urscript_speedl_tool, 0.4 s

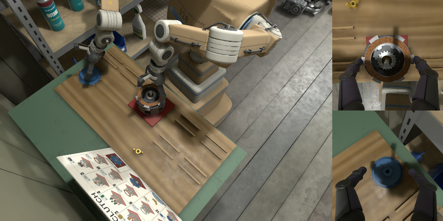R -350 882 649, -52 85 -6, -11 0 99, 100, tips 0 -59 146, 0 58 146. L -49 852 493, -19 96 -21, -72 0 69, 118, tips 0 68 146, 0 -67 147. Base. Camera 970, 2 90 44, 100 -2 0

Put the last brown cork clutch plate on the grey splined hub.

speedl(in_tool([0.000, 0.000, 0.000, 0.00, 0.00, 0.00]), a=5) # right
rq_move(53) # right
set_thumb([0.000, 0.000, 0.000]) # right
set_index([0.000, 0.000, 0.000]) # right
speedl(in_tool([-0.002, -0.005, 0.003, 0.00, 0.00, 0.00]), a=5) # left
rq_move(46) # left
set_thumb([0.000, 0.000, 0.000]) # left
set_index([0.000, 0.000, 0.000]) # left
set_base([0.000, 0.000, 0.000])
